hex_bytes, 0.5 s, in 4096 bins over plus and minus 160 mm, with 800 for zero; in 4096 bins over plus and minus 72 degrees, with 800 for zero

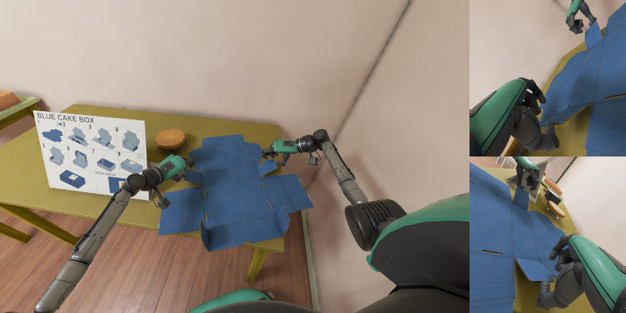R 167 542 516, -30 95 10, -91 -32 27, 26, tips 15 18 107, 17 73 108, 6 44 74, -10 40 66, -21 39 60. L -181 532 449, 16 84 52, -64 49 -59, 23, tips 15 -21 105, 17 -73 107, 6 -44 75, -10 -40 66, -22 -39 59. Base. Head -18 42. Camera 592, 1 70 71, 100 -2 0

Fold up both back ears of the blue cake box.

962B0C7C47737D8865CFF8158267F38008008008008008008008008008008008009E64EC82F82D80E7F0CA681481480D8008008008008008008008008008008008007FF802801800800
